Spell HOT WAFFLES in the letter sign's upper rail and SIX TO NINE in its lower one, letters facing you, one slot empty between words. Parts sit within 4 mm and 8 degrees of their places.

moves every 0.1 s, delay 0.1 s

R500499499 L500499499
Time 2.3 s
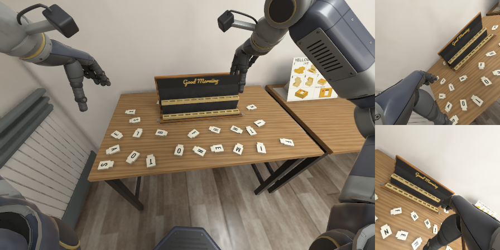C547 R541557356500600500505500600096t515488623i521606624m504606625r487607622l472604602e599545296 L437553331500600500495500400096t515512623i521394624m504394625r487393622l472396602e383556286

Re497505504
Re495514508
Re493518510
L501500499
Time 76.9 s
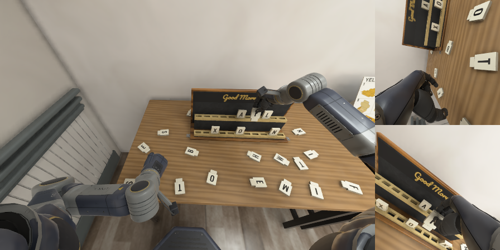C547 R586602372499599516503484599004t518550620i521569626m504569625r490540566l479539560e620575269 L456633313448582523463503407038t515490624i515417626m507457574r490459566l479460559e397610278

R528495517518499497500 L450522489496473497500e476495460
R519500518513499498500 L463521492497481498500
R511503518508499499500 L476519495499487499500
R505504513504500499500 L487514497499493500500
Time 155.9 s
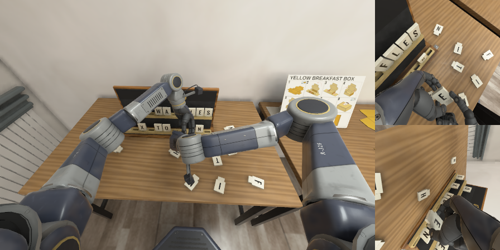C547 R499623340544565562410533529023t515521624i515573626m506545563r490543556l478542551e575561312 L500619347499565424457431441042t515482624i524425626m506424625r490460567l479461559e433584317

hold
hold
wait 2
R499500499 L499500498
hold
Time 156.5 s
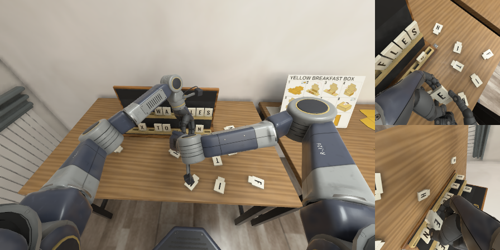C547 R499623340544565562410533529023t515521624i515573626m506545563r490543557l479541552e574562312 L499620346499565424457431441042t515482624i524425626m506424625r490460567l479461559e433584316

hold
L500499499
R500499499
Lt501494500i497507500m498507500
Lt502482501i497509500m498508500
Lt503477498
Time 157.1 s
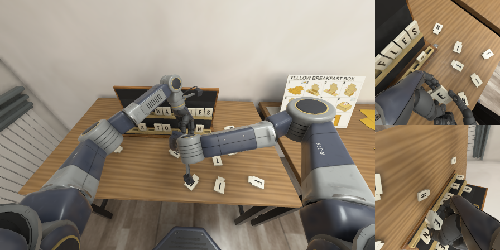C547 R498623340544565562410533529023t515521624i515573626m506545563r490543557l479541552e574562312 L499620346499565424457431441029t516475625i521430626m505430626r490460567l479461559e433584316

Lt503475496
Lt502483495i500504499
Lt501491497i500504499
Lt501491496i500506498m500501499
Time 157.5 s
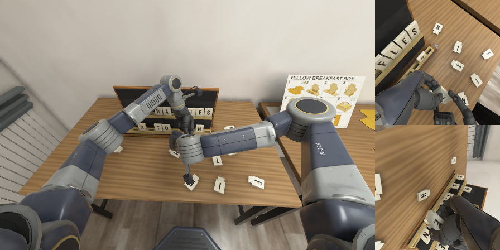C547 R498623340544565562410533529023t514521624i515573625m506545563r490543557l479541552e574562312 L499620346499565424457431441007t518454622i521433626m504432626r490460567l479461559e433584316

Lt501488494i500507498m499502499
Lt501485492i500508497m499504499
Lt500482491i500509497
Lt500481490i500511497m500506499
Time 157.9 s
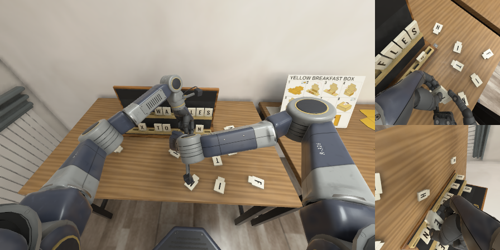C547 R499623340544565562410533529023t514521624i515573625m506545563r490543557l479541552e574562312 L499620346499565424457431442005t518451621i521432625m503431626r490460567l479461559e433584316

Lt500480489i500512498m501507499
hold
Rt501506499i501494499
Rt500502500i500498500
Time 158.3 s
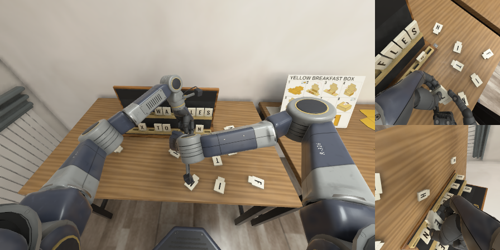C547 R499623340544565562410533529023t514521624i515573625m506545563r490543557l479541552e574562312 L499620346499565424457431442004t518450620i522431626m504430627r490460567l479461559e433584316

R500499499t500499500i500501500 L500498499
R500498499t500498500i500502500 L500497499
R500497498t500497500i500503500 L500497500
R499495497t501496500i500504500 L501496502
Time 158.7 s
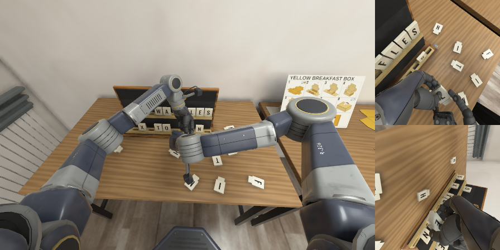C547 R498623340544565562410533529027t513518624i515576626m506545563r490543557l479541552e574561312 L499619346499565424457431441004t518449620i522431626m504430627r490460567l479461559e433584316

R497492497t501492500i500508500m500499505r500500503l500499502 L501495505
R495488496t501493500m500500506r500498506l500498505 L502495509
R495486494499500501500t501496500m500500506r500499503 L503495511501500500500
R498488493495501504500m500500506r500497504l500500503 L506495510506498500500e504490503
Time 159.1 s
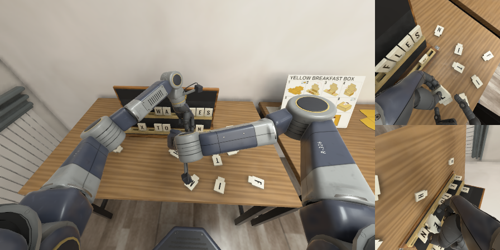C547 R497618338543566562410532529038t514511624i514583626m506544569r490541561l478539556e573559312 L500617350499565424457432441004t518449620i522431626m504430627r490460567l479461559e436581318

R504492493489503508500r500498503l500500502 L510495508513496501500
R513498490483505513500m500500503r500499503 L516496508521493502500
R521503487478507518500r500500502l501500502 L522497508528490503500
R529508482476508520500e557526468 L526497508533489503500
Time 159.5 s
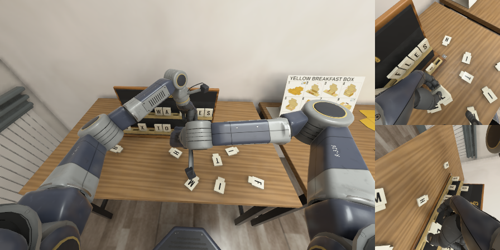C547 R501619333532586540407521529038t515510624i514584626m506544574r490540565l478539558e587565307 L507617356504585448466452419004t518449620i522431626m504430627r490460567l479461559e433580318

R536514477476507519500r500501501e558529458 L528497509536488503500
R543521472479506517500e557534445 L529497509537487503500
R547527467481506515500e551536434 L529498509536488502500
R547532465484505513500e542533426 L527500510532490502500
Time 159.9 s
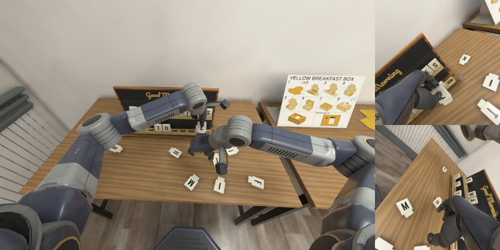C547 R518628320509599507406506534038t515510624i514584626m506544574r490540566l479540559e611579282 L520617362505600501484502401004t518449620i522431626m504430627r490460567l479461559e436579318

R545535466488503510500e530527426 L522502512528491502500
R535533473492502506500e518519440 L515504514520493501500
R524528481495501503500 L508506515512496500500
R512519490 L502506513506498500500
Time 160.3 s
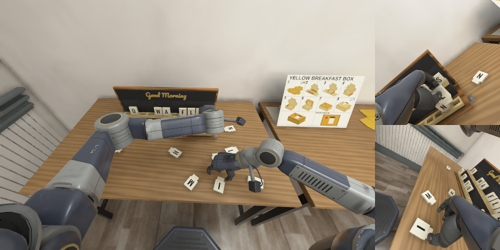C547 R533642308497600494407499537038t515510624i514584626m506544574r490540566l479540559e620588255 L527618370502595533493533406004t518449620i522431626m504430627r490460567l479461559e445580320

R504510496 L499504508
L498501504
hold
R500500499
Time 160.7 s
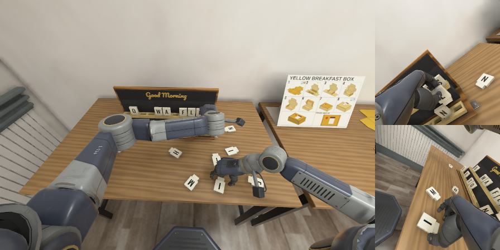C547 R535645307497600493407500536038t515510624i514584626m506544574r490540566l479540559e620589253 L527619373501594534494534406004t518449620i522431626m504430627r490460567l479461559e446580319

hold
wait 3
R498499500
L498499499
hold
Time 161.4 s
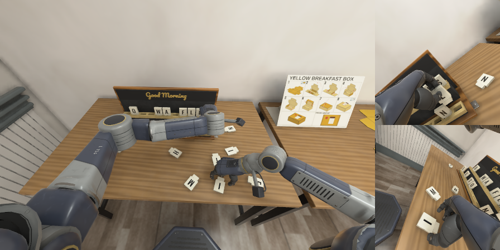C547 R535645307497600493407500536038t515510624i514584626m506544574r490540566l479540559e620589254 L527619373501594534494534406004t518449620i522431626m504430627r490460567l479461559e446580319

hold
hold
R499502498 L500504500503499501500
R499504498 L500510500506499502500
R500507498 L500517500506499502500
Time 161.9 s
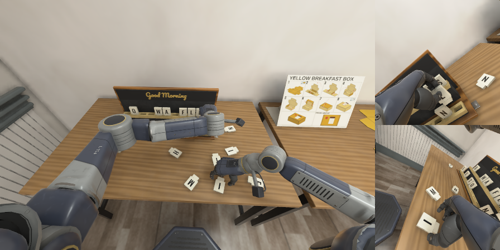C547 R535646307497600493407500536038t515510624i514584626m506544574r490540566l479540559e620590253 L527621373500593537494537407004t518449620i522431626m504430627r490460567l479461559e447582319

R500510498 L500523500504499501500e507508498
R499510499 L500525499502499501500
R499509499 L499523499
R499508499 L499519499501500500500
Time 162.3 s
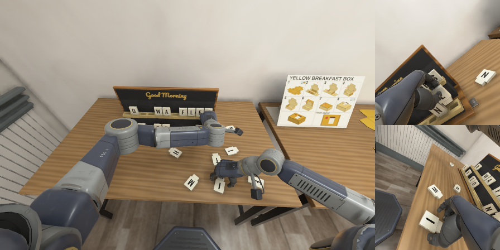C547 R535650307497600493407500536038t515510624i514584626m506544574r490540566l479540559e619592252 L527631373497591541495541409004t518449620i522431626m504430627r490460567l479461559e449586317

R499506499 L499515499
R499504499 L499512499
R499503499 L499510499
hold
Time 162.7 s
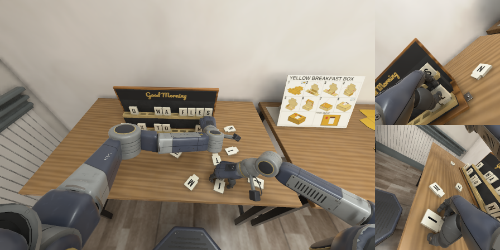C547 R535653307497600493407500536038t515510624i514584626m506544574r490540566l479540559e619593252 L527638373498591542494542409004t518449620i522431626m504430627r490460567l479461559e450589316

L499501499
Ri501500500
hold
Rt501504500i501496500 Lt498500500i499503499m500502499
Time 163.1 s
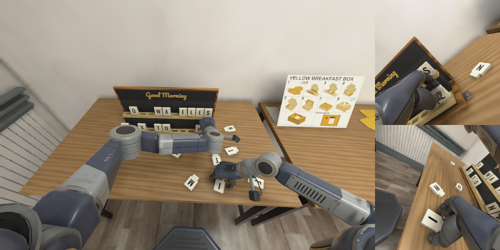C547 R535653307497600493407500537038t515510624i515584626m506544574r490540566l479540559e619593252 L527638374498591542495542409004t518449620i522431626m504430627r490460567l479461559e450589316

Rt500512500i500488500 L499500499t499500500i500501500m500501500
L499499499t500501500i500499500m500499500
Rt500503500i500497500 Lt500501500i500499500m500498500
Rt501509498i501490498m500500498r500500498l500500499 L499497500t500502500i500497500m500497500
Rt502515497i502484497m500500497r500500497l500500497 L499491500t500504500i500496500m500496500
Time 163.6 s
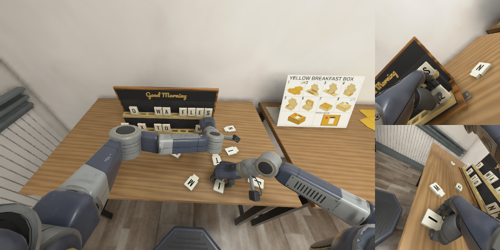C547 R535653307497600493407500536025t515519624i515575626m506544574r490540566l479540559e619593252 L527638374498591542494542409008t517451621i522428626m504428627r490460567l479461559e450589316

R500500499t501516497i502483497m500500497r500500497 L499485499t499523503i501491499m501491499e498491503
Rt501516497i502482496m500500497r500500497l501500498 L499482499t498525504i501495499m502494499e498488504
Rm500500497r500500497l501501498 L499482499t498521503i501500500m502499499
Rm500500497r500500497l501501498 L498487498499499498500t499511501i501504500m501504499
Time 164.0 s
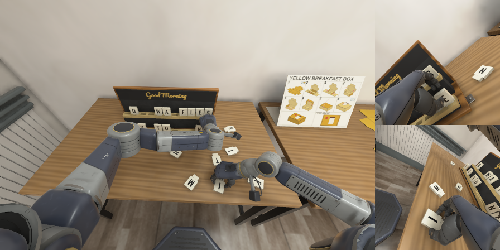C547 R535653307497600494407500537022t515521624i516573625m506544570r490540562l479540556e619593252 L527632374498591542494542409038t516473624i522421626m505420626r490460567l479461559e449585318

R499498499t501517496m500500497r500500497l500500498 L496492496497497496500
R499491499m500500497r500501497l500500498 L494494494494494494500t500503500
R499483499500501500500 L491494493493492492500
R498479500501505501500m500500497l500501498 L489493491491491489500
